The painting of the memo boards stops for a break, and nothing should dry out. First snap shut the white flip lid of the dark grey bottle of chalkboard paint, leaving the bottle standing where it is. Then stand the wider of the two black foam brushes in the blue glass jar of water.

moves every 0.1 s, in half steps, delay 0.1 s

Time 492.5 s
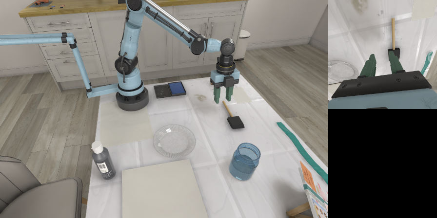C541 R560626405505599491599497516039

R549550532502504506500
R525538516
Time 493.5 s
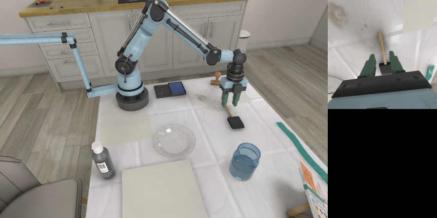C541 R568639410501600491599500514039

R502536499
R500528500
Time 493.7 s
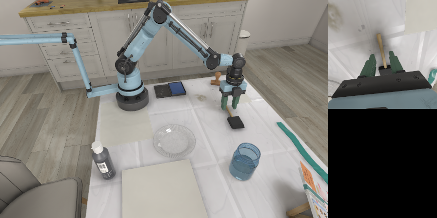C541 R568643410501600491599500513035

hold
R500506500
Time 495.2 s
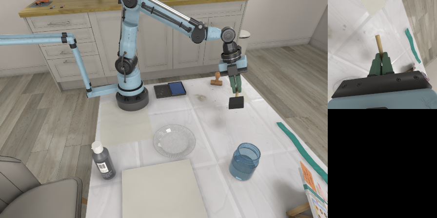C541 R569608398536590475582457463008

R496430422509548443500
R496432420510546443500
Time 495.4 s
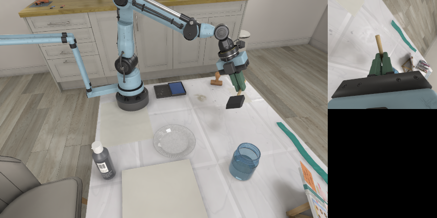C541 R568601390548582471565444449008

R495432418514544442500
R493434419518540441500
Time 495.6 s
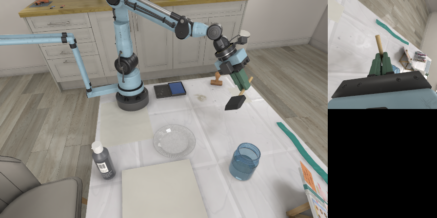C541 R568594382559573465543435437008

R493436419520536440500
R492438417523534437500
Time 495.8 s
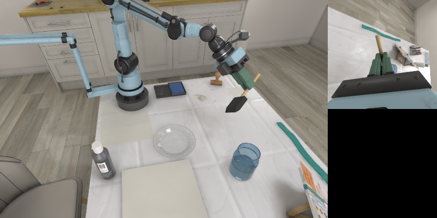C541 R567589376566565462526433430008

R492440415525530436500
R490446415526526438500
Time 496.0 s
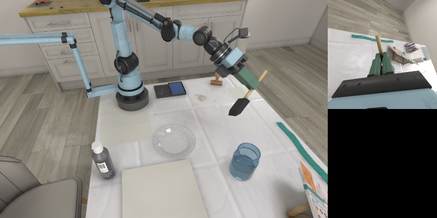C541 R566581366576550458497438421008

R489454418526520440500
R490468422525516443500
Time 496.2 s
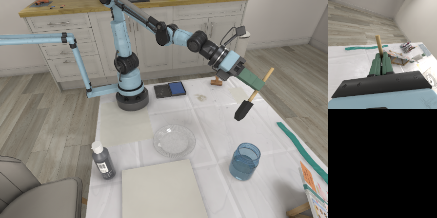C541 R565576357581537456479448417008

R489484426525512449500
R490500430522510454500
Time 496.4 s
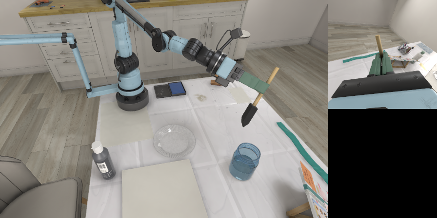C541 R564573349585525454465461415008

R490526438518506461500
R494552450514504471500
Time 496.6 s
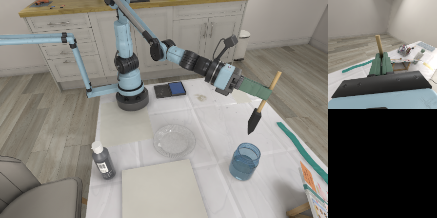C541 R563574342587515453458473413008

R495554470510502483500
R498542486
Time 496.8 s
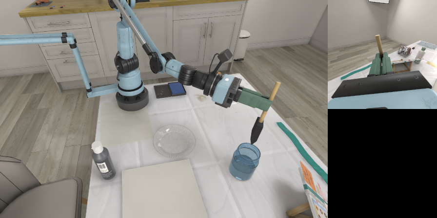C541 R562580337587509452455481413008

R499524498
hold
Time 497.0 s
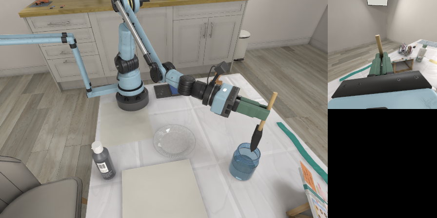C541 R562583337588508452454483413008

hold
hold
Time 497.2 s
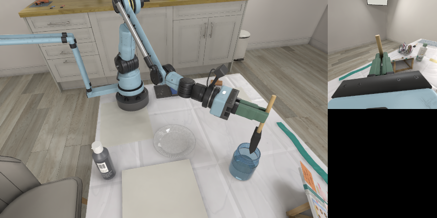C541 R562584337588508452454483413008

R500506500501498502500
R500514500
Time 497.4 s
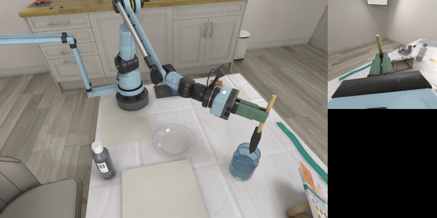C541 R562584337588509453455483413008

R500518500
R501520502
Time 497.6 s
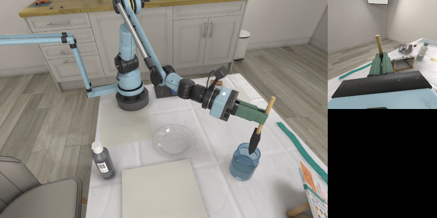C541 R562586337588509453455482412008

R501520504502500499500
R501520504506500498500
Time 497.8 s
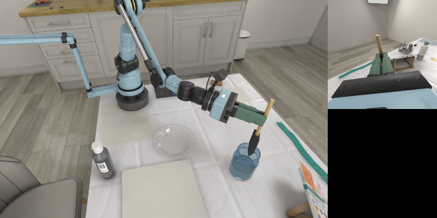C541 R562588337588509453455483412008

R496522493513500494500
R491526482518500491500
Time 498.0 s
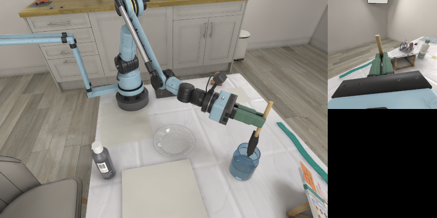C541 R562590337588509453455487412008

R489534478518500491500
R491540482516500491500
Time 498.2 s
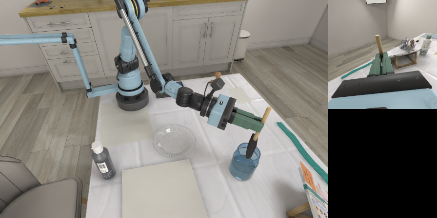C541 R561593335588509454454494411008

R495546489
R498548494506500498500
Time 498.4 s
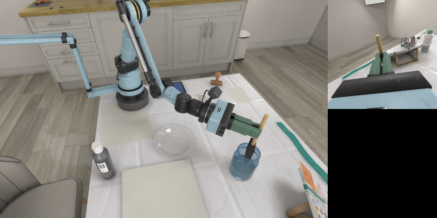C541 R560598333589509454454499411008

R503552497504500505500
R507552496507500510531
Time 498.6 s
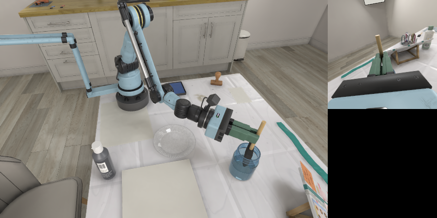C541 R560603333588510455454500411008

R511546495509500518500
R511536495510500520500
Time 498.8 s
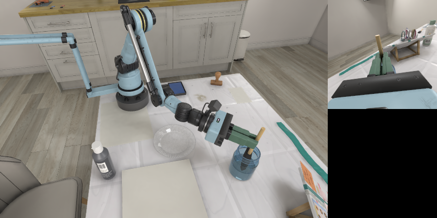C541 R562608332588516455454500411008

R507522496506500515500
hold
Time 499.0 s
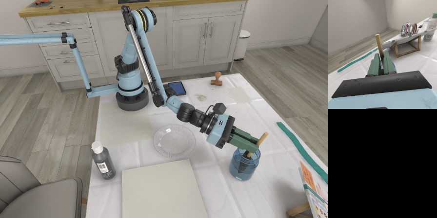C541 R562611332587522455454500411028

hold
hold
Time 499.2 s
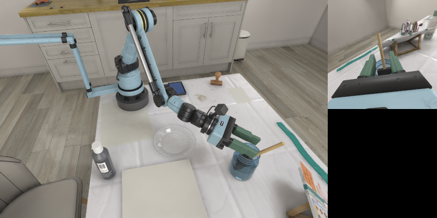C541 R562611332587523456454500411039

hold
hold
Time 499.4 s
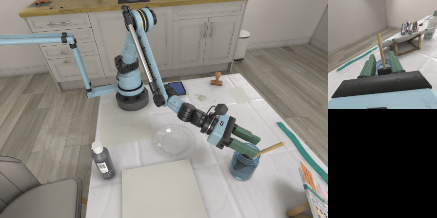C541 R562611332587523456454500411039

R489492505
R477482513
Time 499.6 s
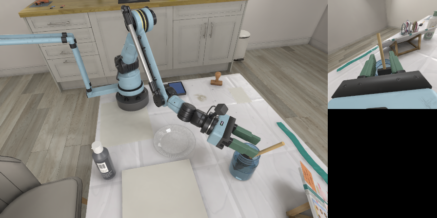C541 R562611332587523456454500411039

R461468522
R450454527
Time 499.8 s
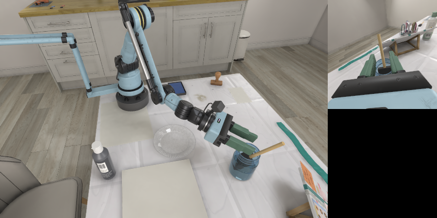C541 R558607334587523456454500411039

R444446529
R445444526
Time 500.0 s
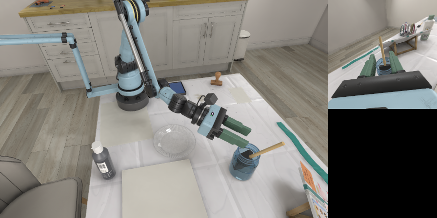C541 R552602337587523456454500411039

R458456521
R475470514
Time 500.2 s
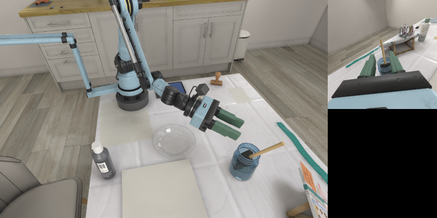C541 R548597340587523456454500411039

R489484505
R496494501
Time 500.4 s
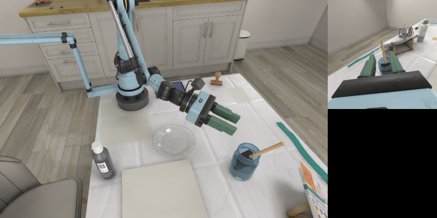C541 R546595340587523456454499411039

hold
hold
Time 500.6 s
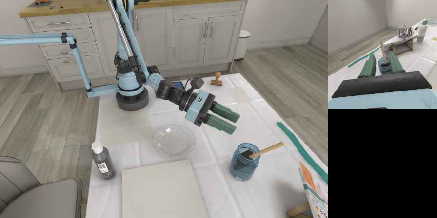C541 R546595340587523456454500411039

hold
hold
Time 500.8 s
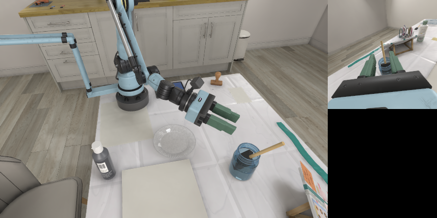C541 R546595340587523456454500411039

hold
hold
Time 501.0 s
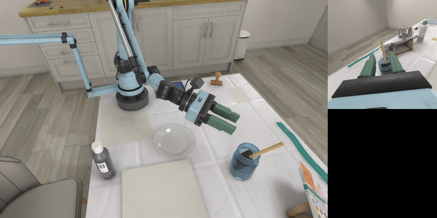C541 R546595340587523456454500411039

hold
hold
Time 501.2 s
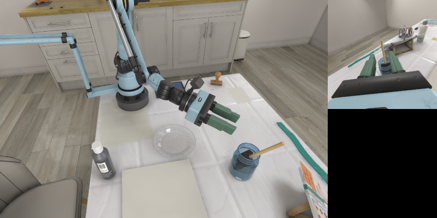C541 R546595340587523456454500411039

hold
hold
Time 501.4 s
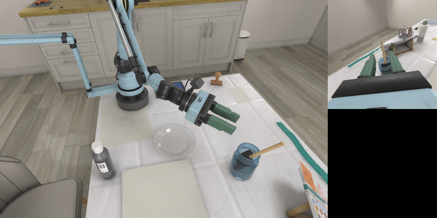C541 R546595340587523456454500411039

done
